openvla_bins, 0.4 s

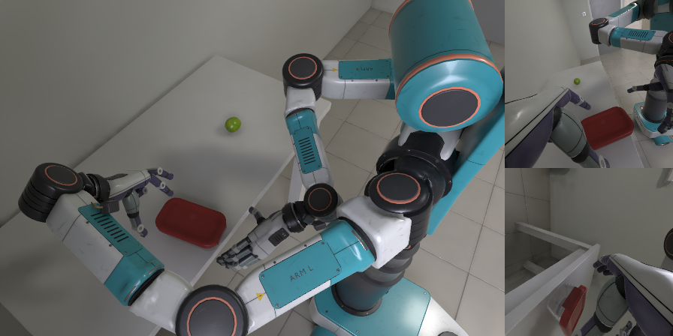R -32 160 780, -75 -3 66, -42 80 -44, 93, tips 15 -24 115, 21 116 111, 4 118 115, -12 119 111, -29 114 89. L -200 84 706, 36 65 67, -31 76 -57, 93, tips 11 10 122, 21 -90 123, 4 -130 114, -8 -28 64, -17 -31 56. Camera 802, -1 -60 -80

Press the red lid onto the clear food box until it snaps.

done
